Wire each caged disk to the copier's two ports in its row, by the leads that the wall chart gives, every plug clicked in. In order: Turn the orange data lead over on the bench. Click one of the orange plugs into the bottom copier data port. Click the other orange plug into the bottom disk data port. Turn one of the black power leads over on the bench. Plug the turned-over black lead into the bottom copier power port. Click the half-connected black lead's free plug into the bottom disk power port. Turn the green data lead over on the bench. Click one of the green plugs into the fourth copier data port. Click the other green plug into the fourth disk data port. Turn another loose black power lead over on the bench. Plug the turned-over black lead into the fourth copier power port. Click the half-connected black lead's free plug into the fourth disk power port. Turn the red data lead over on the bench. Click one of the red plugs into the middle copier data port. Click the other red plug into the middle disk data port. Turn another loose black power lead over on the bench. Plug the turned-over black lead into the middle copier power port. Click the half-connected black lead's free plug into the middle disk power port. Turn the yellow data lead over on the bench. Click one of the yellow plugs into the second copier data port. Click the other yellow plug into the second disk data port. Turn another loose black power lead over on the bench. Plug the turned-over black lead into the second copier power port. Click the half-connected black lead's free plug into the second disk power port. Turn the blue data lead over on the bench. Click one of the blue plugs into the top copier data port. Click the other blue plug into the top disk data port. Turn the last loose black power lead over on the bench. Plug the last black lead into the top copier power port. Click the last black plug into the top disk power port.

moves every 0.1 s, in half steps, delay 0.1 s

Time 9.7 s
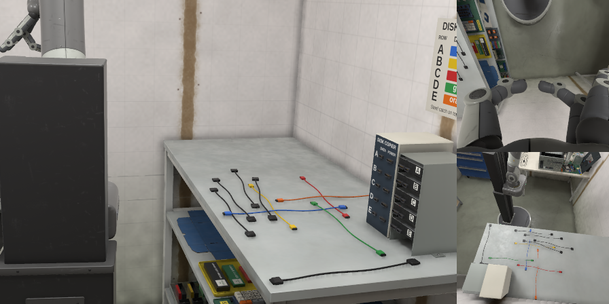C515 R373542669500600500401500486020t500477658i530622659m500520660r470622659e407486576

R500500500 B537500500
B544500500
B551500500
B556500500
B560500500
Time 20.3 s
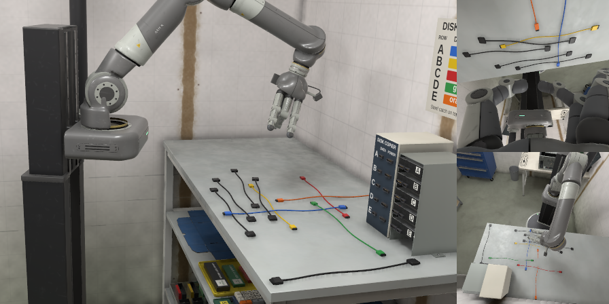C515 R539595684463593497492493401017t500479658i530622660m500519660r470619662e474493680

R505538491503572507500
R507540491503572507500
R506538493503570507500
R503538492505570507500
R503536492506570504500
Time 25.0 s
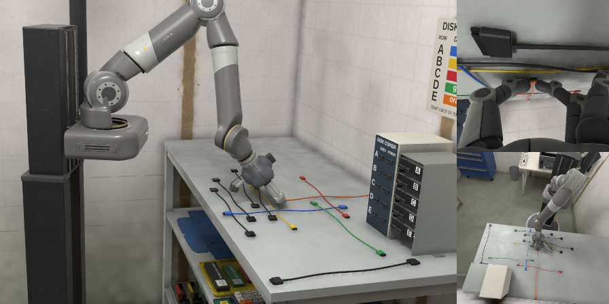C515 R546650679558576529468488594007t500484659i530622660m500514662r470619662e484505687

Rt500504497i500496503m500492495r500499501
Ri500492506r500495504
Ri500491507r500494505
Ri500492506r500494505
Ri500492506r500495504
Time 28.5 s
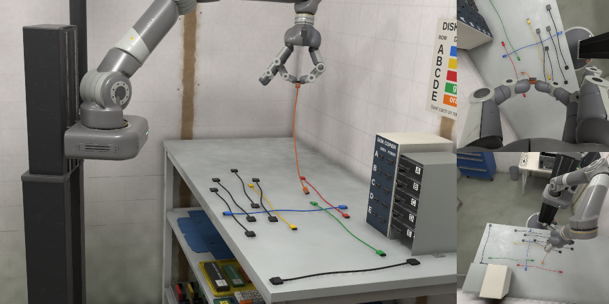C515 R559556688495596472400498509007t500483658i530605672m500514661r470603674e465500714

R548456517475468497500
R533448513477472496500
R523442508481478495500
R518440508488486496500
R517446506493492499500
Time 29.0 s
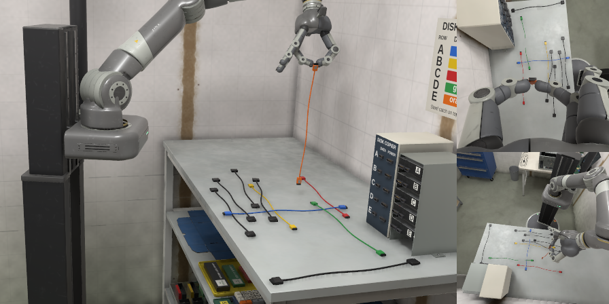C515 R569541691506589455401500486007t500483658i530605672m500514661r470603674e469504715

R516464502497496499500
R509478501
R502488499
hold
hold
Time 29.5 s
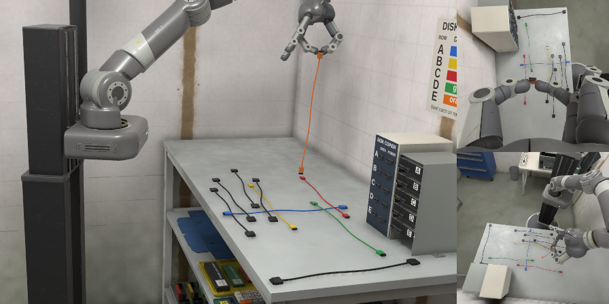C515 R571536691507588454401500484007t500483658i530605672m500514661r470603674e473506712

hold
hold
R500500500
hold
hold
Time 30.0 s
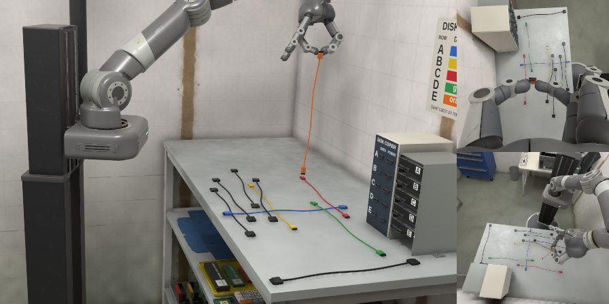C515 R571536691507588454401500484007t500483658i530605672m500514661r470603674e473506712

hold
hold
hold
hold
hold
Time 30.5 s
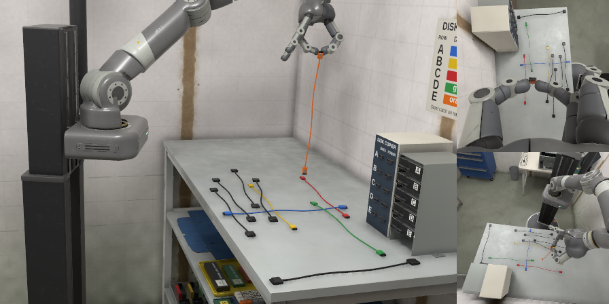C515 R571536691507588454401500484007t500483658i530605672m500514661r470603674e473506712

hold
hold
hold
hold
hold
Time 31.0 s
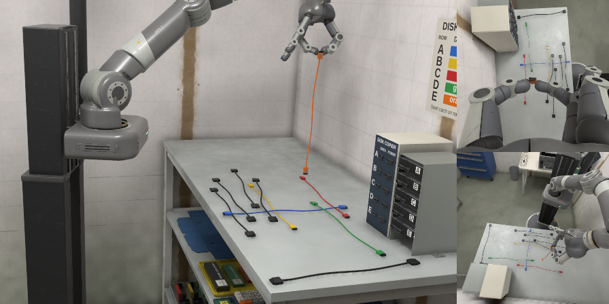C515 R571536691507588454401500484007t500483658i530605672m500514661r470603674e473506712

hold
hold
hold
hold
hold
R499500498
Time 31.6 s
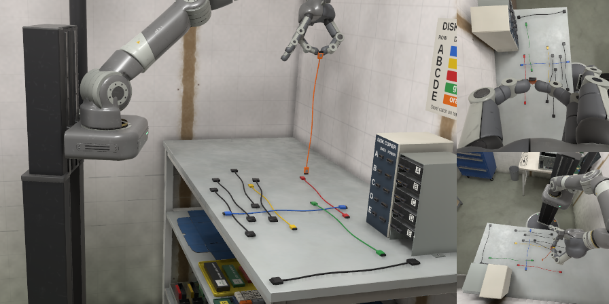C515 R571536691507588454401500484007t500483658i530605672m500514661r470603674e473506712

R500498494
R499498487
R496502480
R496502474
R494502468
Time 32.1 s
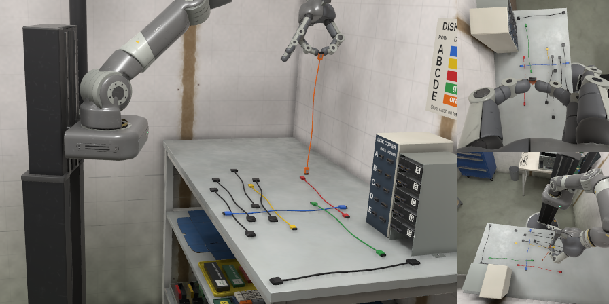C515 R570536688507588454401500484007t500483658i530605672m500514661r470603674e472505712

R494504457
R492506449
R492506437e482474481
R490508426
R487510415
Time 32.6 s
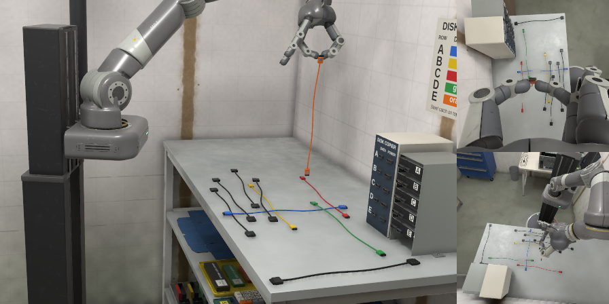C515 R568538672507588454401500484007t500483658i530605672m500514661r470603674e467498708

R486512406
R485512398
R483510395
R484512392
R485512394
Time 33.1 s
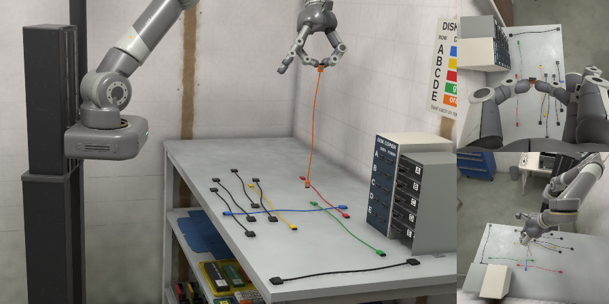C515 R564542643507589454401500484007t500483658i530605672m500514661r470603674e464492700

R485512394
R485512394
R483512393
R483512395
R485512398
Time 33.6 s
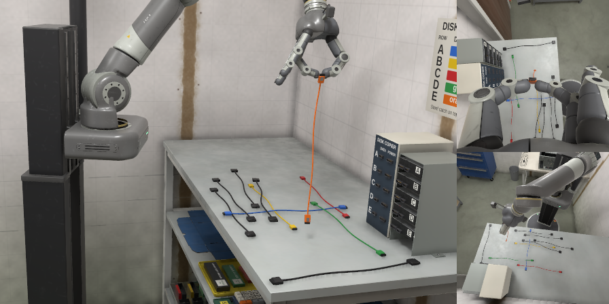C515 R560545614507589454401500484007t500483658i530605672m500514661r470603674e467490690

R487512404
R488510412
R488508423
R489506435
R491506445
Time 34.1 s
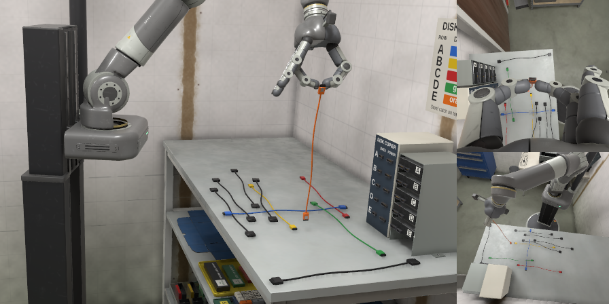C515 R557548592507589454401500484007t500483658i530605672m500514661r470603674e471491681

R493506455
R497504465
R496504474
R495504483
R497502493
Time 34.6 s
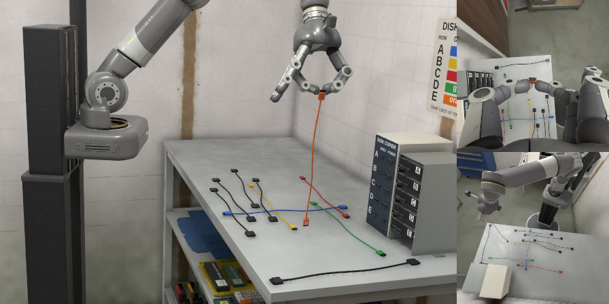C515 R555550581507588454401500484007t500483658i530605672m500514661r470603674e473492675

hold
hold
R499502503
R490512513t500504498i500504497m500494498r500506496
R483522528t500503498i500506496m500495498r500508495
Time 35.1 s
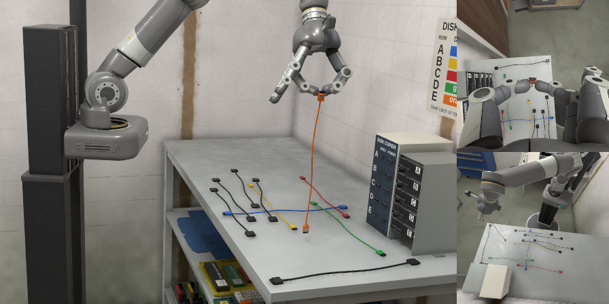C515 R555550582507588454401500484007t500483658i530605672m500514661r470603674e473492675

R477528550i500508495r500510493
R473532567498502501500i500509494m500496498r500510493
R469534579492504501500i500508494r500508494
R471534587487508501500i500506496r500508494
R474536595485510500500t500502499i500504496m500497498r500507494
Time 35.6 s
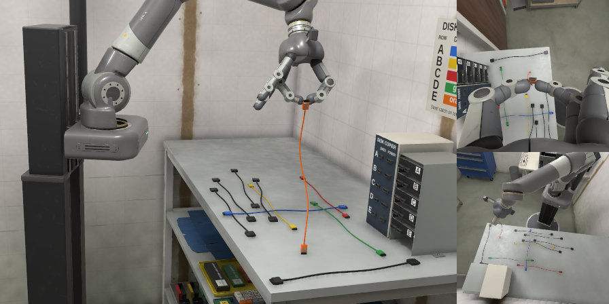C515 R547560601507586449401500487007t500483658i530614666m500514661r470611668e461487691

R479540593483512500500i500504497r500507494
R483546591482514503500i500501499r500507495e490530586
R487552591482514503500i500499501
R494562587482512503500i500501499r500507495
R498570581482512503500
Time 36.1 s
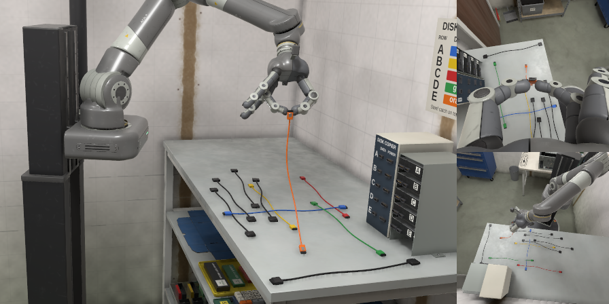C515 R542573626500576435400499498007t500483658i530615666m500514661r470617664e458496715

R500576575482512503500
R503580572482512503500
R504582569482512503500i500504497
R510586567483512505500r500499500
R511588565483512505500e531596544
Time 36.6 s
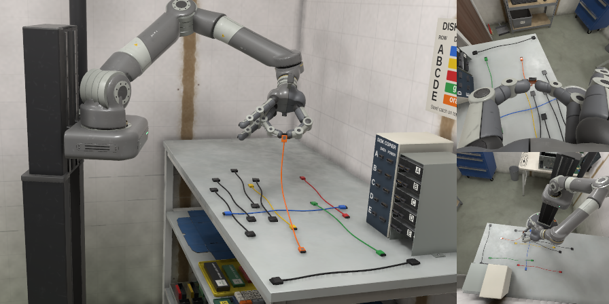C515 R543595646490563423401497511007t500483658i530619662m500514661r470619662e464521736

R511590560483512505500r500498501
R512592556483512505500
R515592554484512504500
R517592552484510504500
R517588547484510504500
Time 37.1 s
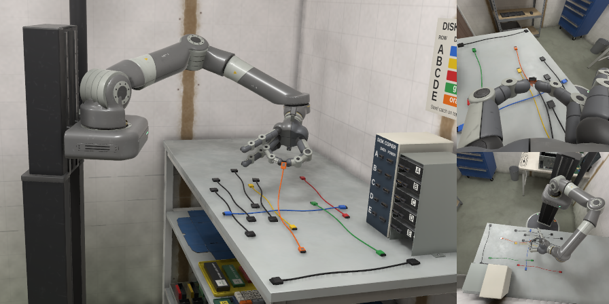C515 R547620661478548415403496523007t500483658i530620661m500514661r470618662e473550742

R516580545485510506500e532610489
R516570541487510505500
R514562535491506504500e517608484
R514552529496504501500e509600485
R510540526
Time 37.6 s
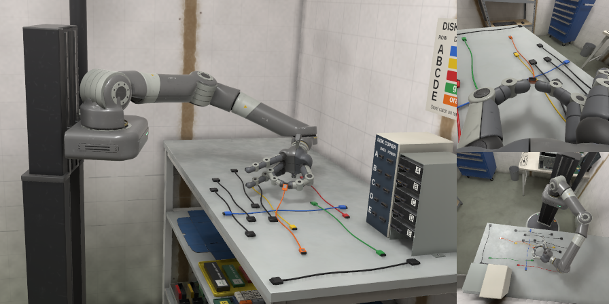C515 R550640672469537412405495531007t500483658i530620661m500514661r470618662e479580738

R509524516500500500500t500501499m500498499
R505508507m500499500
R501502502t500499500m500501500
Rt500498500m500502500
Rt500497500m500503500
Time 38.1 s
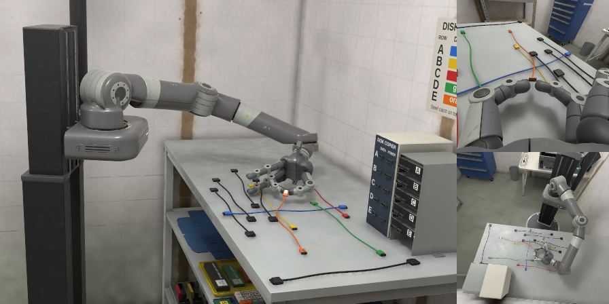C515 R551643675469537412405495531009t500482658i530620661m500514661r470618662e480583737

Rt500499500i500501499r500502498
R503500501i500503497r500505497
R504500511i500504497m500500499r500506496
R509496522r500504497
R510484530i500502498r500502498
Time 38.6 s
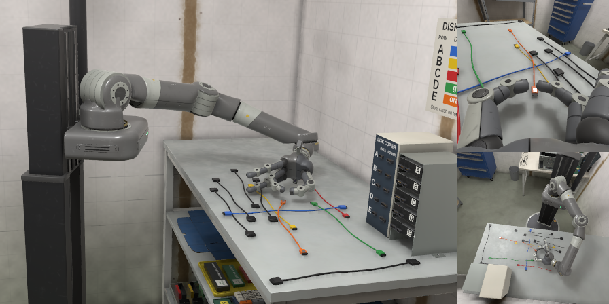C515 R553643677469537412405495531012t500481658i530624658m500516660r470624658e481583736

R511472532t500497500m500503500
R508462525r500504497
R506462515i500504496
R503476507r500502498
hold
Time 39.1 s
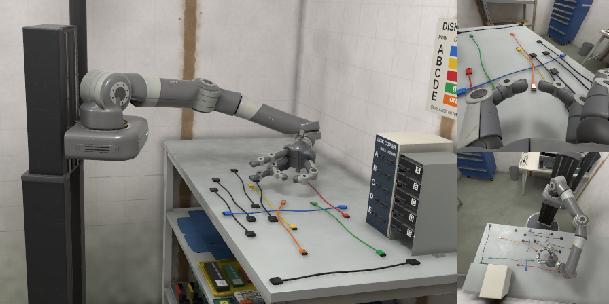C515 R554634683469538412405495531017t500479658i530622660m500519660r470625657e482579736

hold
hold
R499500496508500499500
R499500496516500496500
R496500495527502493500
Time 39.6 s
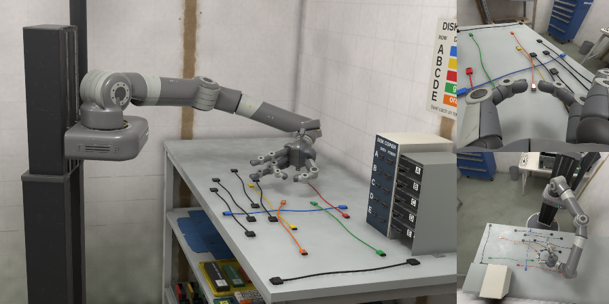C515 R554634683470543415405494531017t500479658i530622660m500519660r470624657e481576737

R495502493537502491500
R496500489545502488500e480438519
R495500487550502486500e481438516
R494502490552504485500e488418503
R495502487552504485500e496408489
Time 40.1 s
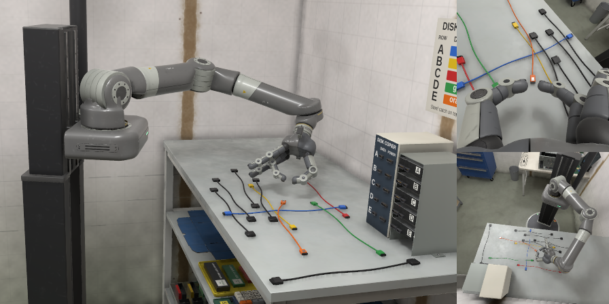C515 R553636681474577441405491530017t500479658i530622660m500519660r470624657e477558740

R494504485552502485500e502410478
R495502487552502485500
R492504486552504485500
R491504484553504487500
R492506486553502487500
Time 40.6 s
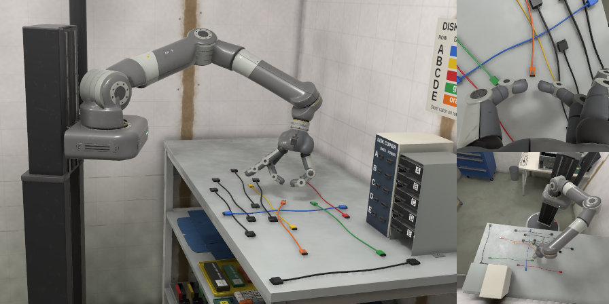C515 R552638678484597482405490529017t500479658i530622660m500519660r470624657e479539733

R494506485552502485500e529424411
R494506485552504485500e532432398
R494506485553504487500
R492508486553502487500
R492510486551502488500
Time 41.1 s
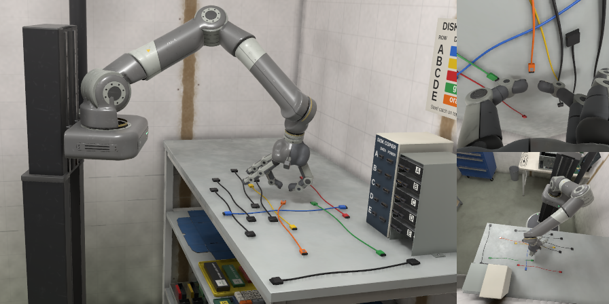C515 R550640675498593536404488525017t500479658i530622660m500519660r470624657e489519702

R494508485549504487500
R495508487543504489500
R494508491532502494500
R496506495522500495500
hold
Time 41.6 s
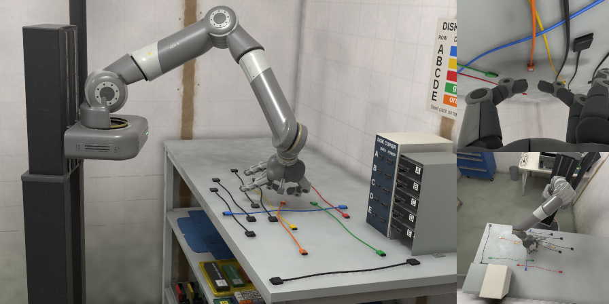C515 R549642673506576565403489523017t500479658i530622660m500519660r470624657e497520680

R500500500504500499500
R500500500
hold
hold
hold
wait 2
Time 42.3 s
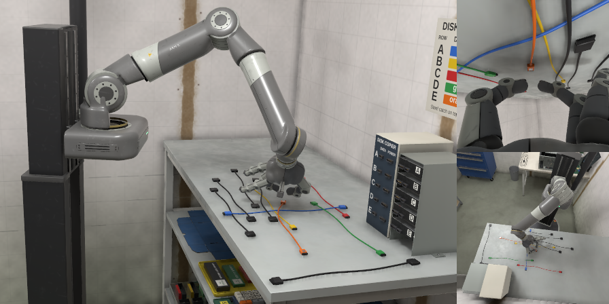C515 R549642673507575566403489523017t500479658i530622660m500519660r470624657e497520679

hold
R500510500
R500520500
R500530500
R500532500
R500524500
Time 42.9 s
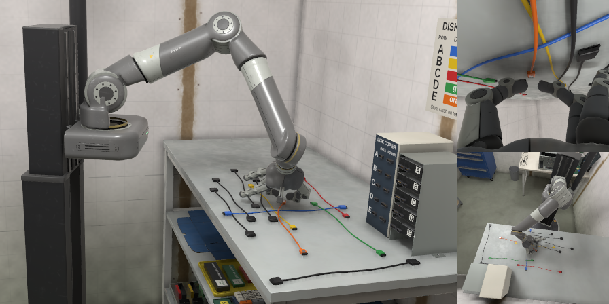C515 R549648673507575566403489523017t500479658i530622660m500519660r470624657e499524679

R500516500
R500508500
hold
Ri500502498
Rt500506500i500503497m500495500
hold
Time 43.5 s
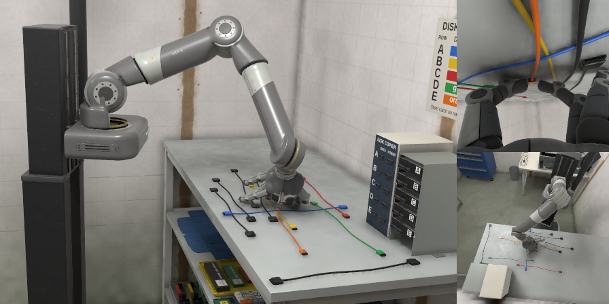C515 R549650673507575566403489523016t500479658i530622660m500518660r470624657e500526678

Ri500503497m500495500
Rt500504500m500494500
Rt500499499m500499499
Rt500502498i500502498m500494496r500498502
Rt500505496i500498501m500489493r500493506
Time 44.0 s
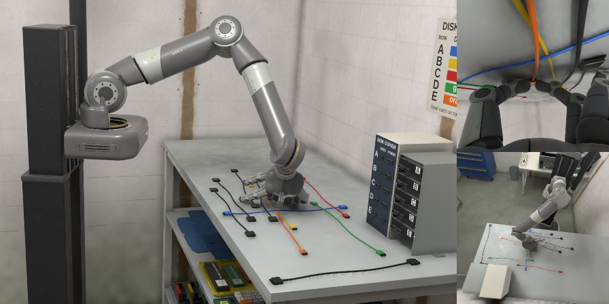C515 R549650673507575566403489523008t500483658i530621660m500514661r470624657e500526678

Rt500508495i500494505m500486492
Ri500492506r500492506
Rt500509495i500492506m500485492r500492506
Ri500492506r500492506
Ri500493505r500492505
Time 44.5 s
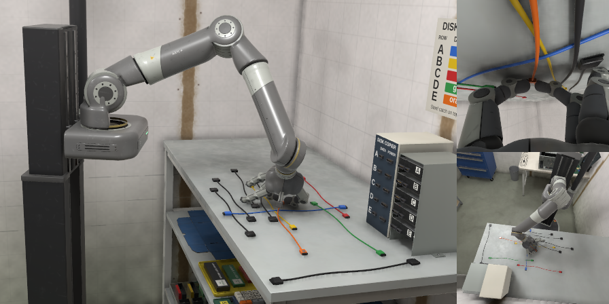C515 R549650673506575566403487523007t500483658i530615665m500513660r470612667e500526679

Ri500493505m500486492r500492505
R502498499r500492505
R504490499r500492505
R509478496500504496500
R518462491500508496500
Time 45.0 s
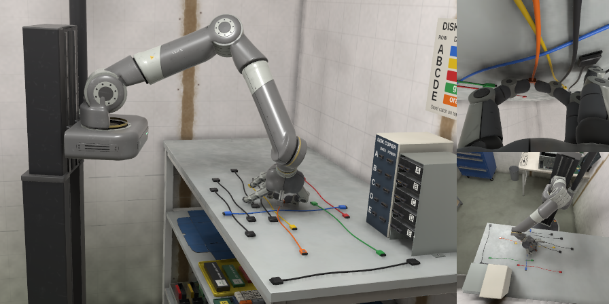C515 R549648673506575566404487523007t500483658i530608670m500513660r470601674e500525678

R531454481499516496500
R547452472499526496500t500507496i500502499m500490495
R560460463499532496500t500506496m500491496
R569470453499536496500t500507496m500490495
R572478443498540494500t500508495m500488494
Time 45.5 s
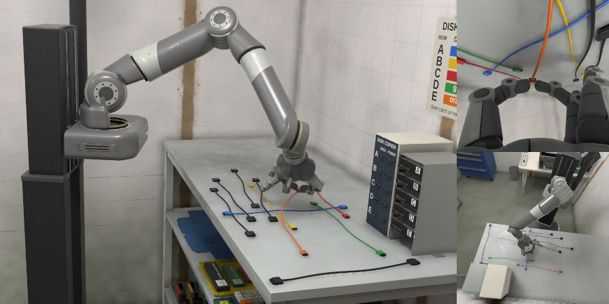C515 R564636664525575561412491547007t500483658i530607671m500513661r470599675e497520679

R571482435498542494500t500509495m500487493e507516506
R565486431496540495500t500510494m500486492
R561490426496540495500
R555492422496542495500
R545500419497542497500
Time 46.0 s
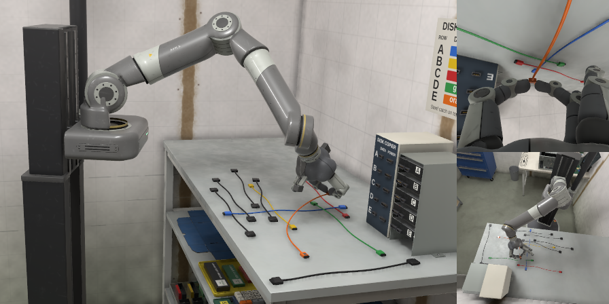C515 R582632644548576545436495577007t500483658i530607671m500514661r470599675e499525678

R541508425497540497500
R538518433494540496500
R537522453494536496500
R537524474495532498500
R537522489495524498500
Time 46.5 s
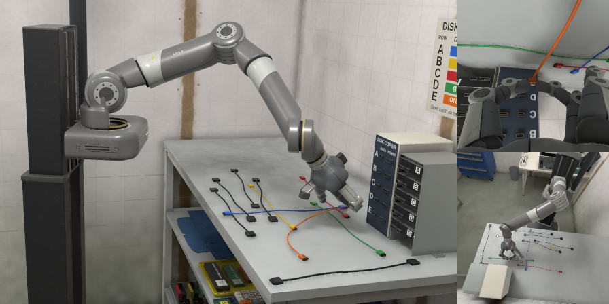C515 R592636629560575525463498593007t500483658i530607671m500514661r470599675e502531679

R532518500497514499500e509530522
R526512505497506499500
R517508504
R510504503t500508495m500488493
Rt500506497m500492496
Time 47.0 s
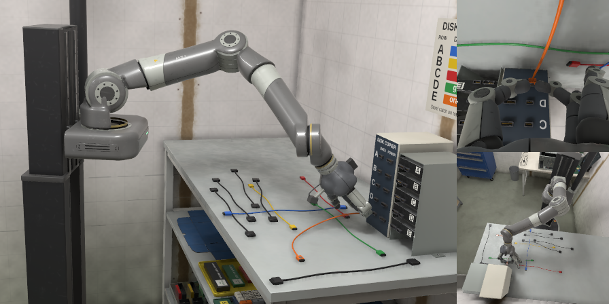C515 R600639629563576518472500596007t500483658i530607671m500514661r470599675e504537683

Rt500505497m500493497
hold
Rm500493496
hold
hold
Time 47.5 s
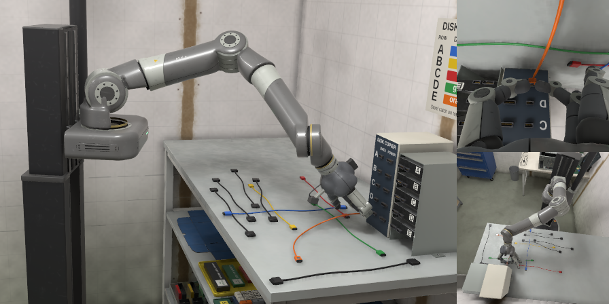C515 R600639629563575518472500596007t500483658i530607671m500514661r470599675e504537683

R500500500
hold
R502500499501500502500
R504500500503500503500
R506500500503498503500
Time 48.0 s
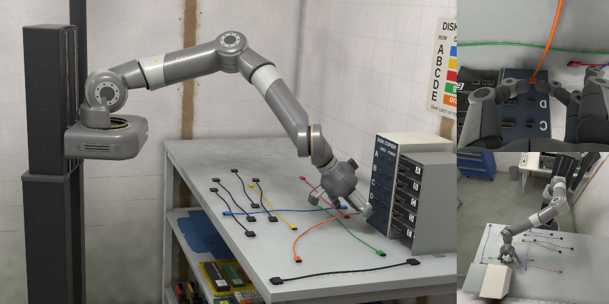C515 R600639629562576519472500596007t500483658i530607671m500514661r470599675e504537683

R508500499504496505500
R508500499504496505500
R508500499504498505500
R506502500503498503500
R504500500503498501500
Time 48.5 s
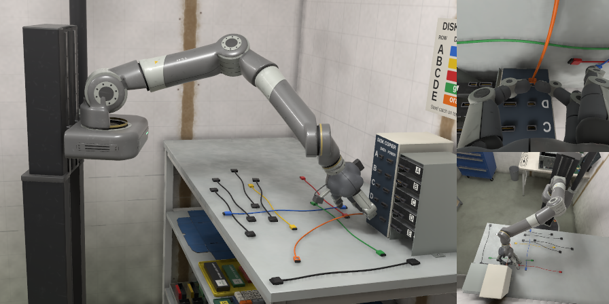C515 R603640629559578523469494595007t500483658i530607671m500514661r470599675e505540679

hold
hold
hold
hold
hold
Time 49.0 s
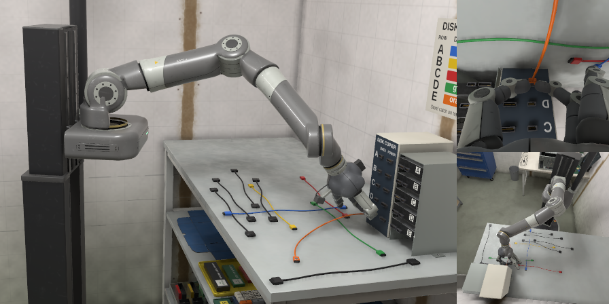C515 R603639629558578524469494595007t500483658i530607671m500514661r470599675e505540678

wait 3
R502500499
R504500500501498502500
R504502500
R504500500
R505498502
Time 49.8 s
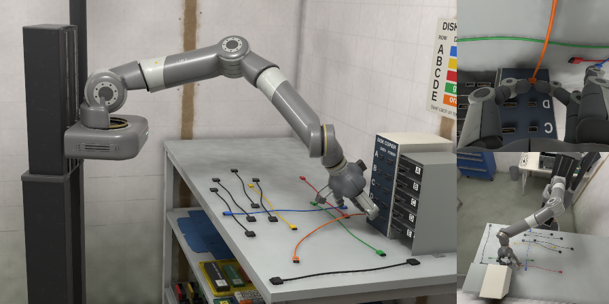C515 R604640629557578525468493595007t500483658i530607671m500514661r470599675e506541677

hold
Rm500491495
R505500502t500506496m500490494
Rt500507496m500489494
Rt500508496m500487493
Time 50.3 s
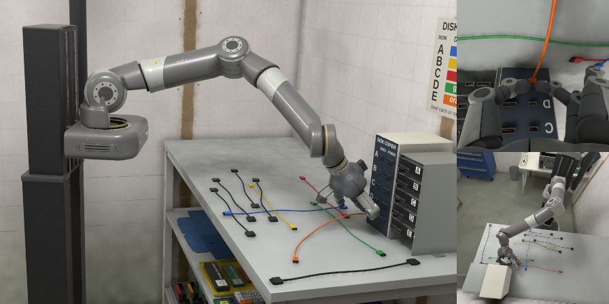C515 R604639629557578525468493595007t500483658i530607671m500514661r470599675e506541677

Rt500509495m500486492
Rm500485491
hold
hold
hold
